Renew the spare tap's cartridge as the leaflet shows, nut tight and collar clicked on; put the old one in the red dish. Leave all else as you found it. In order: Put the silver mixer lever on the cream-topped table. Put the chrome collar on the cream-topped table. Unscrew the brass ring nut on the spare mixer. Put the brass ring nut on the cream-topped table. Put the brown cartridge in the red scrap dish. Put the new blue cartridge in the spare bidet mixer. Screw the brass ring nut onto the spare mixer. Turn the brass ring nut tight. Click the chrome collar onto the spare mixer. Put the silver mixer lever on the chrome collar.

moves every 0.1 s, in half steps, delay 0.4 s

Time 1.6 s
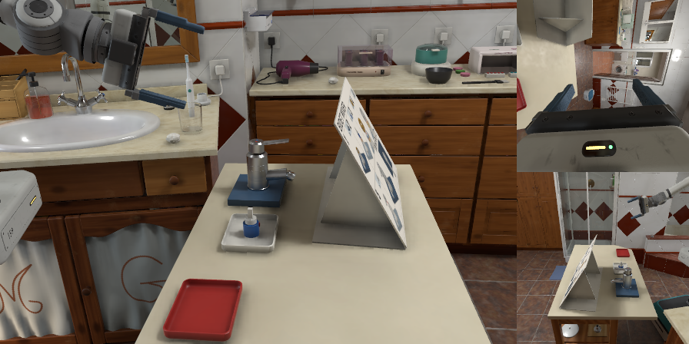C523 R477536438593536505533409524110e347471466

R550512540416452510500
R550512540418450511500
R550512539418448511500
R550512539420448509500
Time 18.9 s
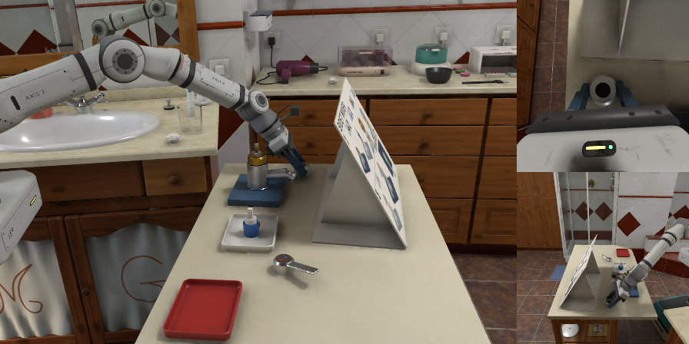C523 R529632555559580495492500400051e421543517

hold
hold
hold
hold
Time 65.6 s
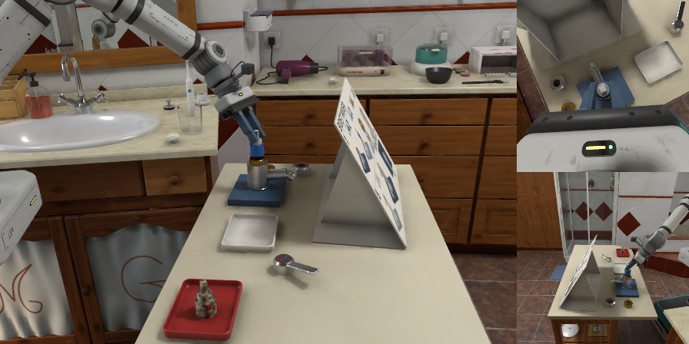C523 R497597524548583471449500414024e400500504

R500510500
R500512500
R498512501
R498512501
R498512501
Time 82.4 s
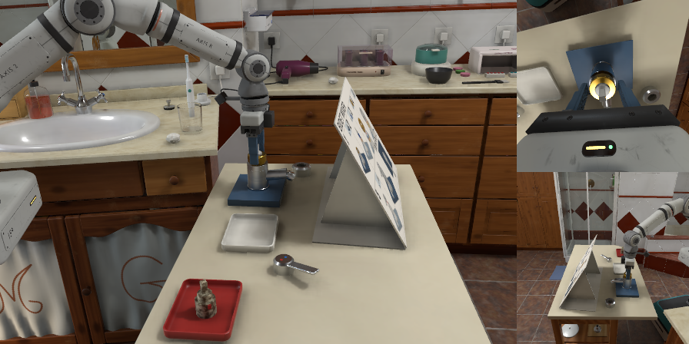C523 R496610526500600500502500600056e415515497

R500498500498380501500
R500498500500382500500
R498498499500382500500
R498498499500382500500
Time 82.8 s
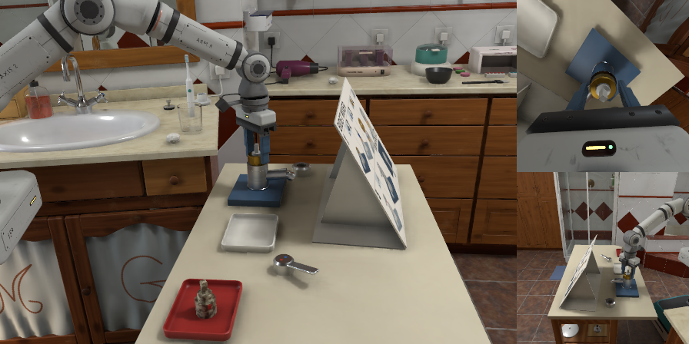C523 R496610526500600501428500570056e416515497

R500498500500380500500
R500500500500380500500
R500500500500382500500
R500498500500382500500
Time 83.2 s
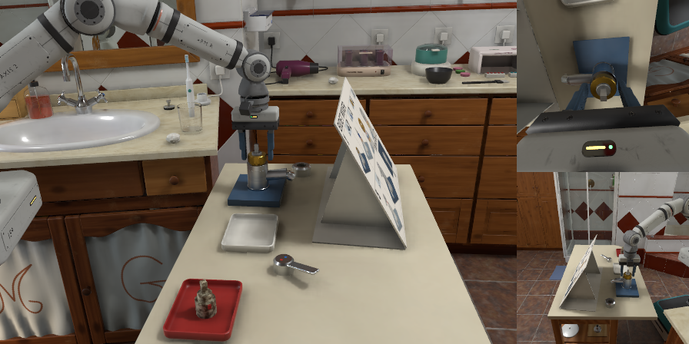C523 R496610525500600500400500494056e415514497

R500498500500382500500
R500500500500380500500
R500500500500398500500
R500498500500440500500
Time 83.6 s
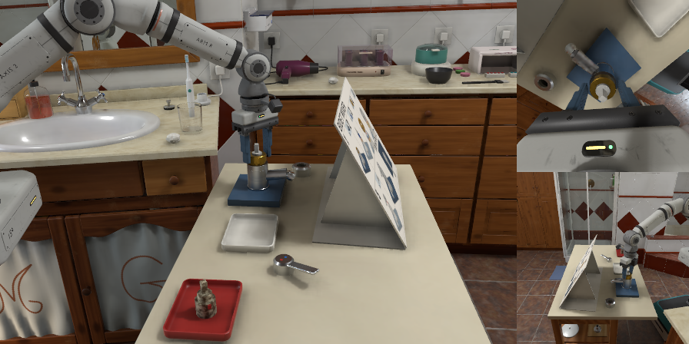C523 R496610526500600500437500423056e415515497

hold
hold
R498500501500502500483
hold
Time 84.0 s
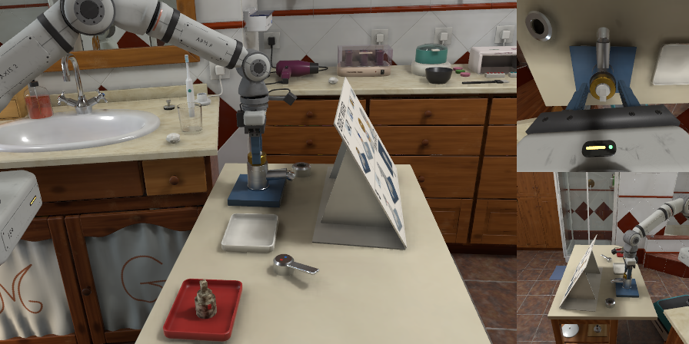C523 R496610526500600500509500400056e415515498

R500500500500500500500
hold
hold
hold
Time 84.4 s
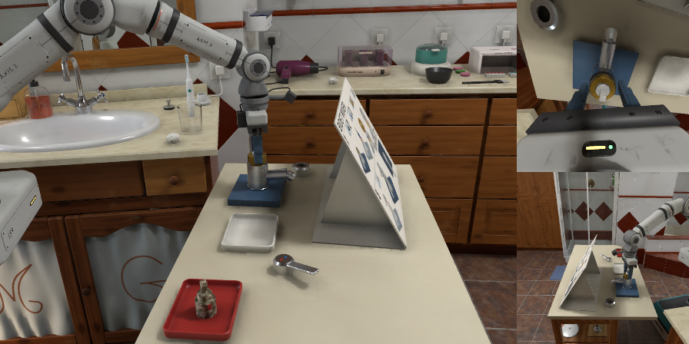C523 R496610526500600500509500400054e415515498

R500500500500518500492
R500500500500560500500
R500500500500598500500
R500500500500616500500
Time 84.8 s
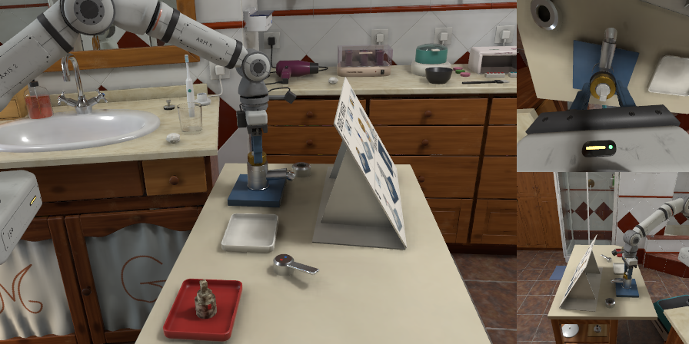C523 R496610526500600500510500400047e415515498

R500500500500618500500
R500500500500618500500
R500500500500618500500
R500500500500620500500
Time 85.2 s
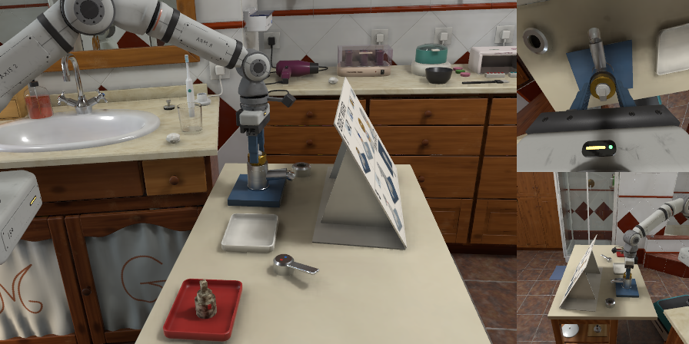C523 R496610526500600500455500411046e415515498

R500500500500620500500
R500500500500620500500
R500500500500618500500
R500500500500618500500
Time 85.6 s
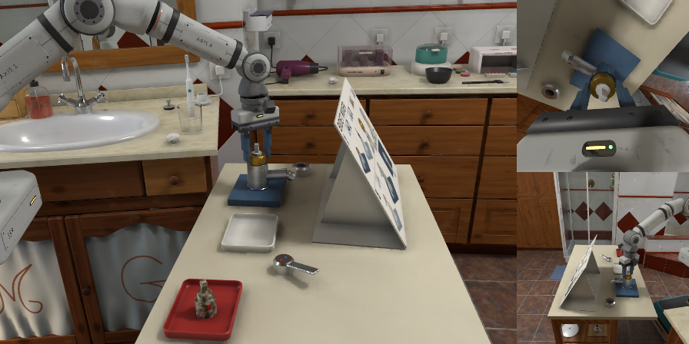C523 R496610526500600500404500473046e415515497

R502500499500620500500
R502500499500620500500
R502500499499620498500
R502500499500618500500
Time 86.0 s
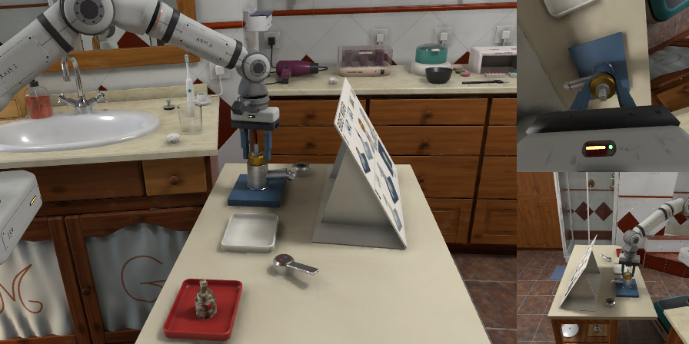C523 R496610526500600500421499561046e415515497

R502500499500618500500
R502500499500618500500
R502500499499620498500
R502500499499620498500
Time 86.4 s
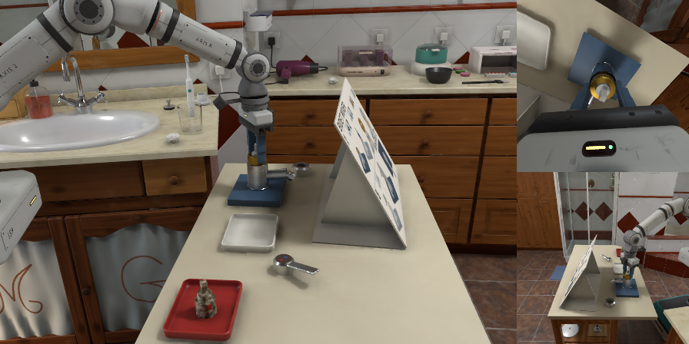C523 R496610526500600500481500598046e415515497

R502500499500620500500
R502500499500618500500
R502500499500618500500
R502500499500620500500
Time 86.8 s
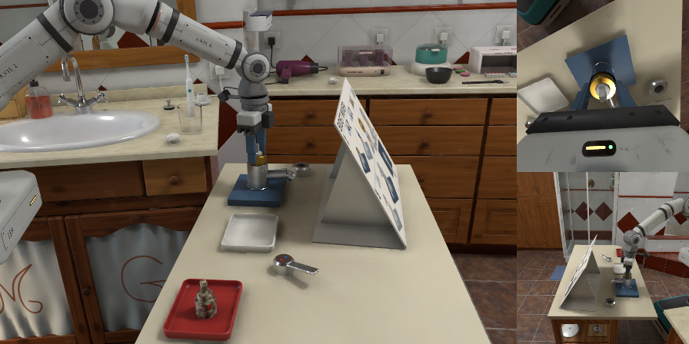C523 R496610526500600500560500580046e415514497

R501500498500620500500
R501500498500618500500
R501500498500618500500
R501500498500620500500
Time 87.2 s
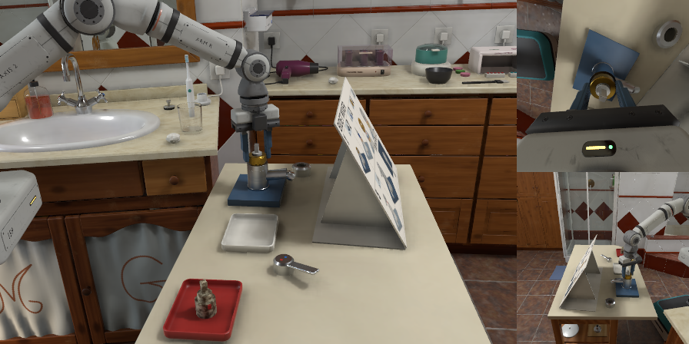C523 R496610526500600500599500511046e415515498

R499500498500602500500
R499500498500560500500
hold
hold
